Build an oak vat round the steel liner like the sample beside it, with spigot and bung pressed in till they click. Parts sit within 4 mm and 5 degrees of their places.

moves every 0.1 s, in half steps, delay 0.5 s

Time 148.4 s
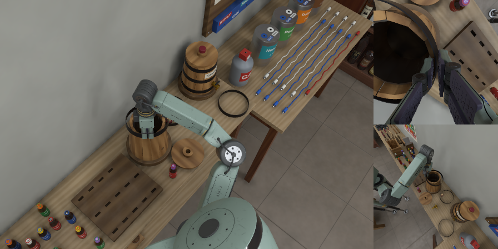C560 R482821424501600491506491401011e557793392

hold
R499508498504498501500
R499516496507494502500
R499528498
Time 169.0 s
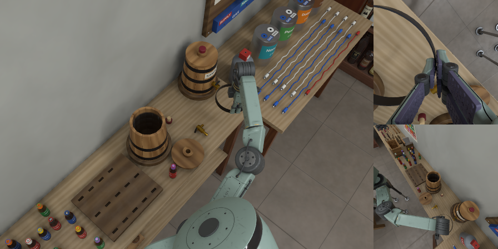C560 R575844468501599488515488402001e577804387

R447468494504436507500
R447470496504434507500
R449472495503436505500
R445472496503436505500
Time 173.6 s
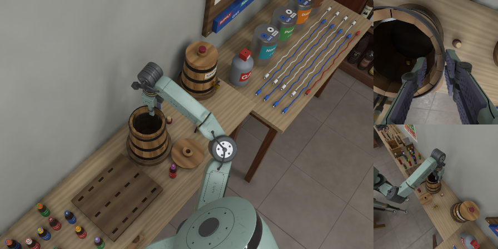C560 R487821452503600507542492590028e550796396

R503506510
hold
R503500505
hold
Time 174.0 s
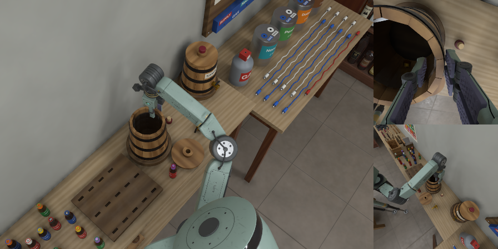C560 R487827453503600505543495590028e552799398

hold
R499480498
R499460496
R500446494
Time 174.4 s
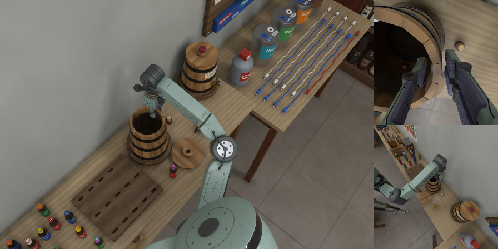C560 R487829454502600504542495590028e552800398

R509448489500498500540
R535460476499492502500
R566482461497488505500
R590510449496488507500
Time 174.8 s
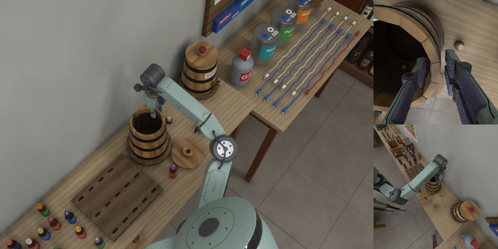C560 R488828454502600504542496590028e551799398

R599534444496492507500
R591562444496496507500
R582584445498502509500e616550446
R567598451500506508500
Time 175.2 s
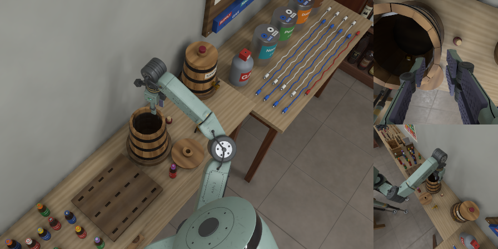C560 R490818452502600504540496591036e551795396

R556606456502510506500
R546612463501510504500
R539612469501508504500
R524586481
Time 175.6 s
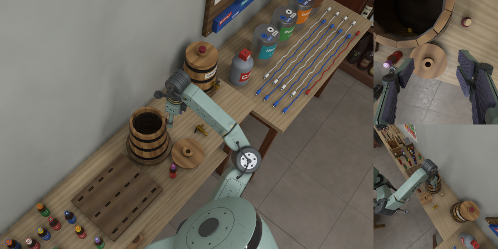C560 R511826439495600502535500594068e581803384

R512560491
R503530497500502500500
R501512498
hold
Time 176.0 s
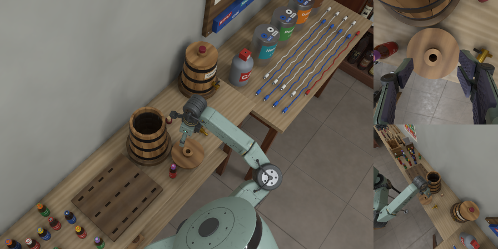C560 R522848431491600504541499591068e597816374

hold
R501512502498500501492
R501526502
R500538500
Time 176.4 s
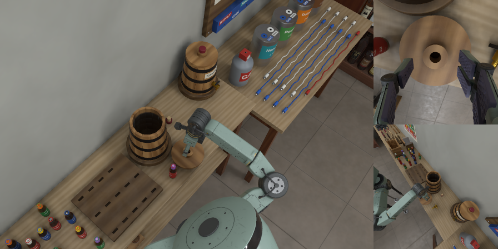C560 R525859429491599505542500591068e600821372

R500542500
R499540498
R500532500
R500518500
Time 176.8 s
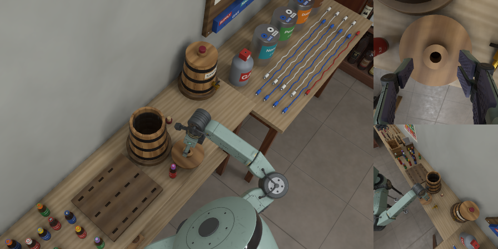C560 R525860429491599505543500590068e600821372

R500506500
hold
R500500500500500500476
hold
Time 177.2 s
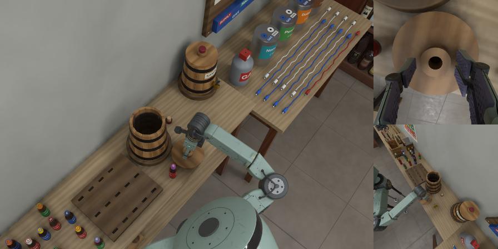C560 R525868429491599504543500590060e601825372

hold
hold
hold
hold
hold
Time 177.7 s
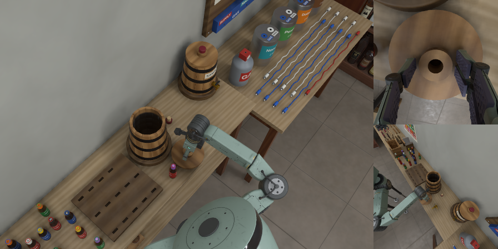C560 R525870429490599504543500590060e601826372

hold
R500496500
R500480500
R500462500
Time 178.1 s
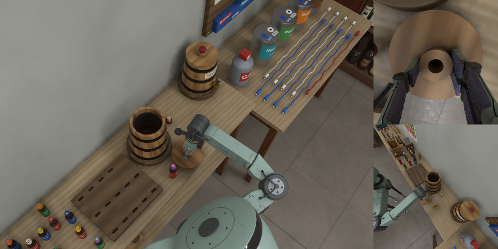C560 R525870429490599504543500590046e601826372

R500450500
R500452500
R500470500
R499488498
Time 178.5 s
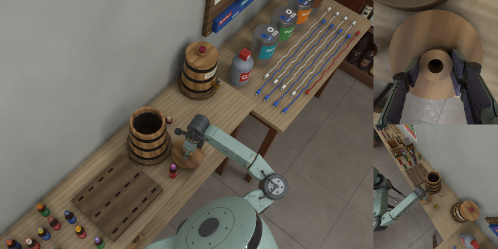C560 R525870429490599504543500590046e601826372

hold
hold
R500478500
R501454502
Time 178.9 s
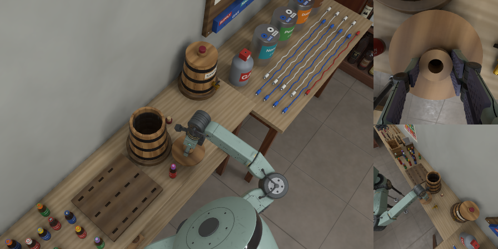C560 R525862429490599504543500590046e600822372

R499420502501498502500
R497394503501496502500
R493376504501496502500
R486378504501496502500
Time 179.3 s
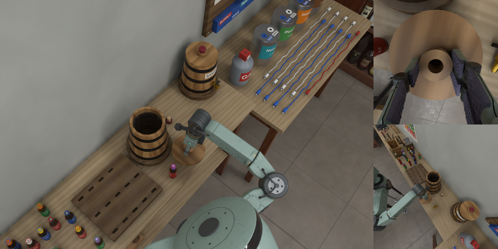C560 R525859428490599504543500590046e600821372

R477378508501496502500
R466386511501496502500
R442404516
R422432517
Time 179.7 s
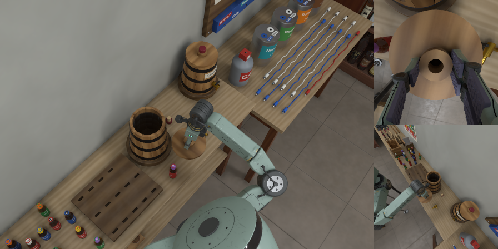C560 R524839429489599504541501591046e595811373

R399460523501502498500
R387484526501504498500
R383502526501504498500e409490556
R388512524501504498500e412508559
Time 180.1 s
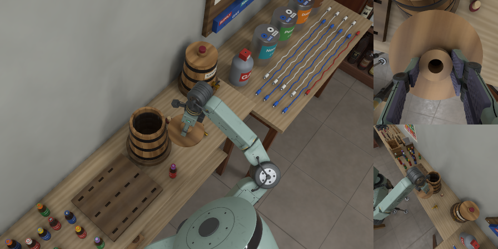C560 R519818431488599504539502592046e588802376

R412516520500504500500e429510544
R440514514500504500500e451506526
R471506506
hold
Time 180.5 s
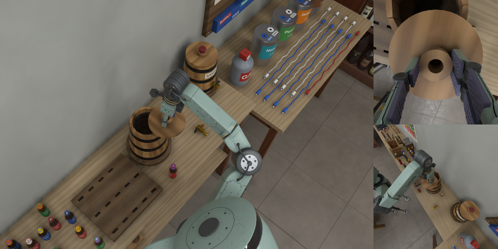C560 R498811436489599504540501592046e570793384

hold
hold
hold
R500506500
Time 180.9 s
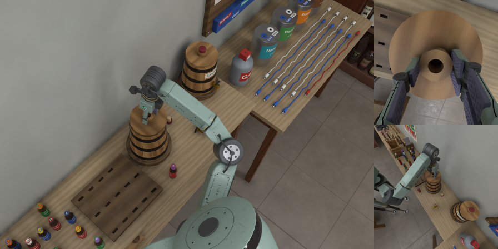C560 R481813439491599504542501591046e555794393

R500512500
R501516502
R500514500
R500514500
R500512500
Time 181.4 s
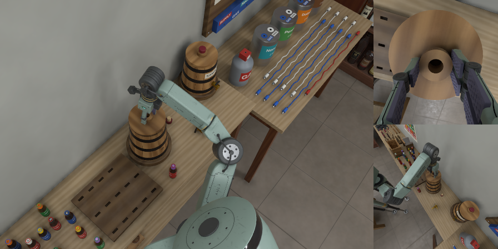C560 R481814439490599504542500591046e555794394

hold
hold
hold
R500502500500500500520
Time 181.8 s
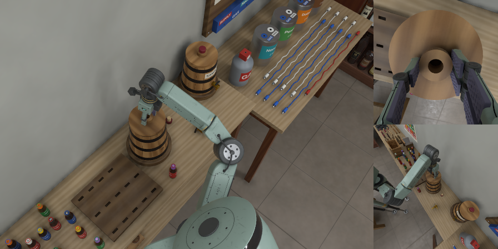C560 R481817439490599504542500591046e556796394

hold
hold
R500500500
hold
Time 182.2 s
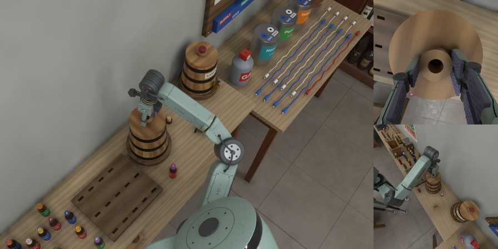C560 R481818439490599504542500591046e556796395

hold
R500490500
R500474500
R505464503500502500500
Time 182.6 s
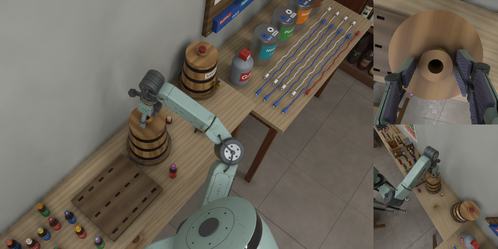C560 R481818439490599504542500591065e556796395

R510468508501508502500
R520478520502526506500
R534488532501552510500
R544498542502578516460e540506487
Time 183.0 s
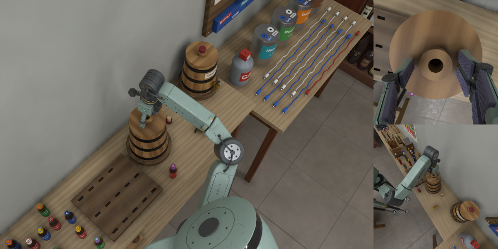C560 R481816439490599504542500591066e555795394

R552506548503598518460e548524493
R554518554507608519460e553524490
R554528554509610516465e549526491
R553544552512612513500e545530492
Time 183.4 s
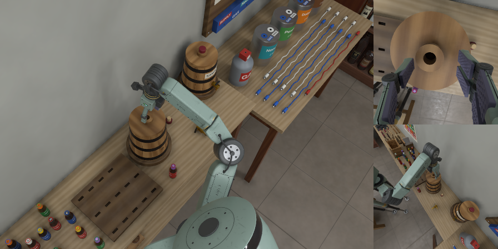C560 R484811442488599506554501584066e555793393

R553560552515612510500e537534498
R551578550514600507500e527526499
R549594549513586503500
R549606549510568499500
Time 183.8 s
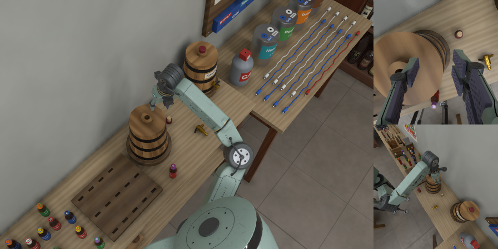C560 R494813452485597519595509531046e564796391

R544608546508546498500
R537592538504528499500
R526568526
R515540517
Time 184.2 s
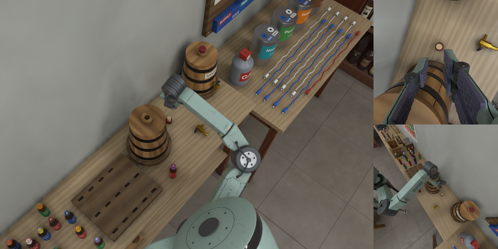C560 R505827463499594535590516460024e572802390

R506516507
hold
hold
R500500500
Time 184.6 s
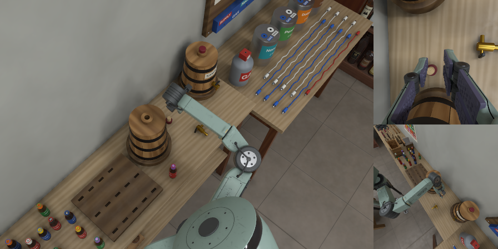C560 R513847472511592538574518435024e574808391

hold
B496500498
B484502491
B467505483
R503494495502500499500 B454508476
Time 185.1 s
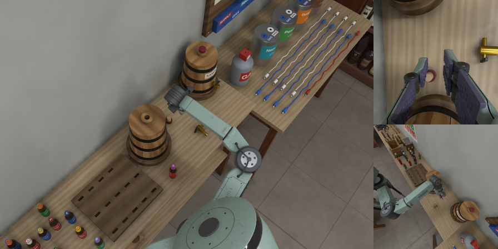C560 R515850473511592538574518435024e576810392

B449509474
B454508476
B467505483
B484502491
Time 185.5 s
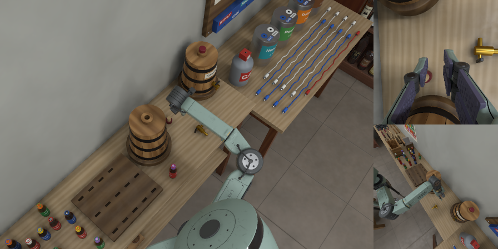C560 R519851470512592537573517434024e577810390

hold
hold
hold
hold
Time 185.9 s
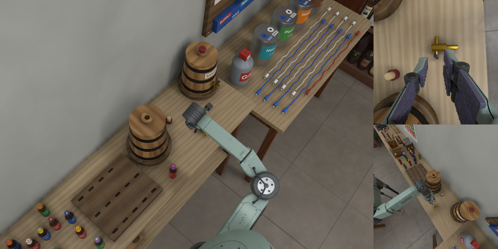C560 R537850450515591538568518429024e590810364

hold
hold
hold
hold
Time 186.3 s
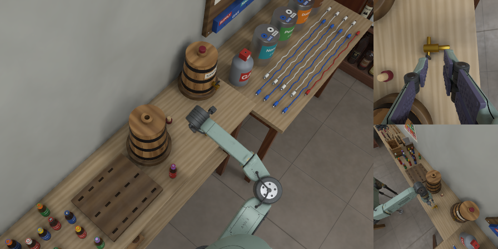C560 R538851450515592537568518429024e591810363

R493512506498500499500
R482526511495500495500
R470544519488500485500
R463554523482500478500
R468548521485500481500
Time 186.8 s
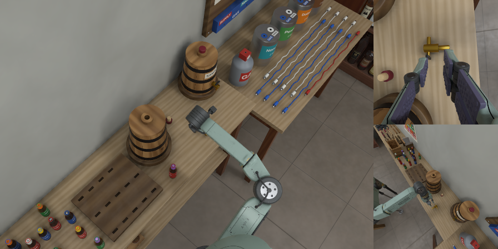C560 R538851449515592537568518429024e591810363

R478534516493500489500
R489516507
hold
hold
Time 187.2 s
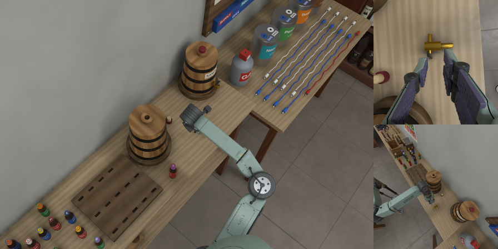C560 R534857452521592531569509428024e586811368

hold
R505512503500498500495
R508524506
R511536509500496500500
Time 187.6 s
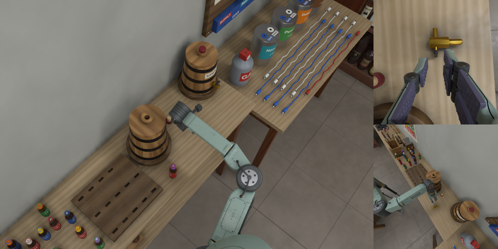C560 R530863455528592527569500428024e576813375

R513540511500496500500
R513536509500496500500
R508528508
R503516505500498500500
R501506502
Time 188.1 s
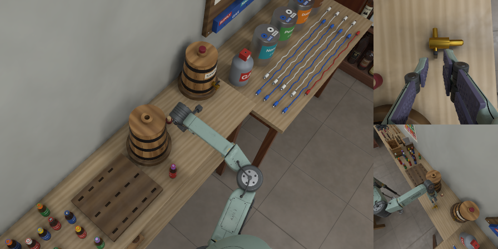C560 R531866456527592527570500429019e577815375

hold
R500500500500500500481
R500500500
hold
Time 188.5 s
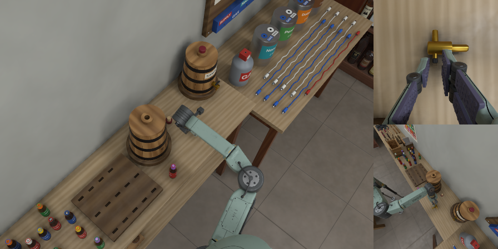C560 R533873457527592528572500430019e578818375

hold
hold
hold
hold
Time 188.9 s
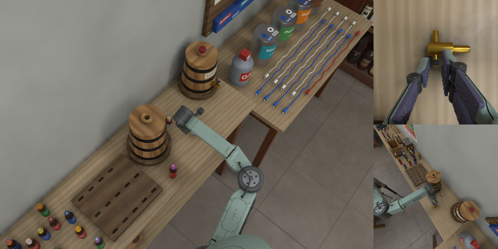C560 R533873458527592528572500431013e578818375

hold
R500498500
R500484500
R500470500
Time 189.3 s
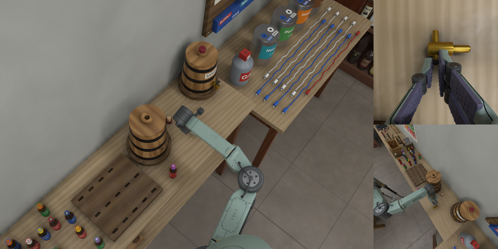C560 R533874458527592528572500431007e578818375

R500462500
R500464500
R500476500
hold
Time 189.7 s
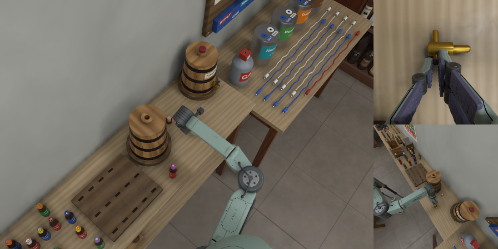C560 R533873458527592528572500431007e578818375

hold
hold
R499488496499494502500
R499476490497482505500
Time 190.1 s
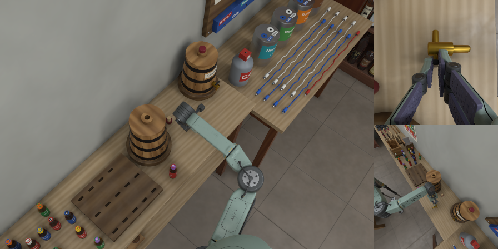C560 R533866458527592528572500431007e578815374

R501468479490458509500
R502472470483434513500
R503476458477412515500
R502480448474398511500
R501484444471394506500
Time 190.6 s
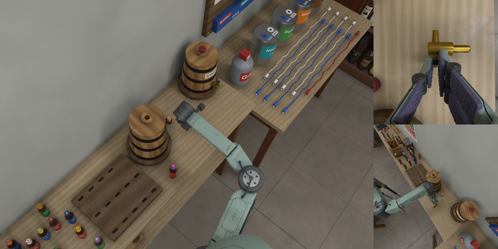C560 R533864457525593528574500433007e578815374

R503486443470390498500e503520505
R501488444472390489500
R500488446474392482500e477478508
R498486447479392475500e472460505
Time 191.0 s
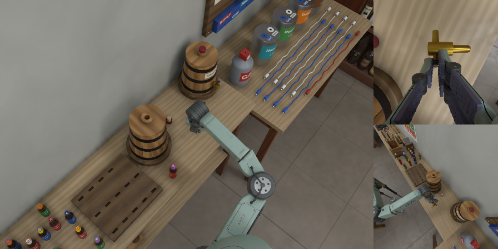C560 R533859450504597523597502476007e587816369

R497486451483396469500
R489486453490396461500
R482488457494396456500
R473486460503400449500
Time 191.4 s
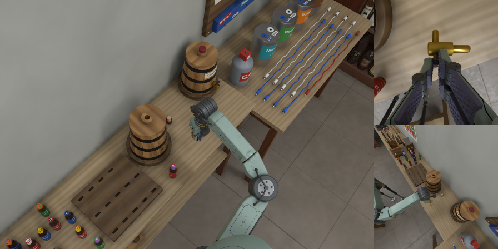C560 R534856439497600502586502551007e589819368

R461486463508402446500
R448486462515406442500
R438490461522412442500e465464499
R428498455525420446500e456470506
